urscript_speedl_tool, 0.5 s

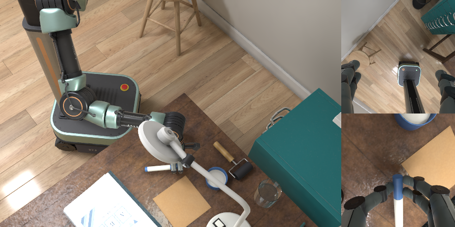R 49 1344 536, 8 98 -17, 5 -17 -98, 13, tips 0 -15 145, 12 15 146, -12 14 146. L 298 879 1306, -1 100 0, -9 0 -100, 126, tips 0 75 145, 12 -74 147, -12 -74 147. Camera 1404, 2 87 49, 100 -2 0

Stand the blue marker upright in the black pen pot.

speedl(in_tool([0.079, -0.008, -0.076, -0.41, 0.38, 0.44]), a=5) # right
rq_move(255) # right
set_thumb([0.000, 0.000, 0.000]) # right
set_index([0.000, 0.000, 0.000]) # right
set_middle([0.000, 0.000, 0.000]) # right
speedl(in_tool([0.000, 0.000, 0.000, 0.00, 0.00, 0.00]), a=5) # left
rq_move(0) # left
set_thumb([0.000, 0.000, 0.000]) # left
set_index([0.000, 0.000, 0.000]) # left
set_middle([0.000, 0.000, 0.000]) # left
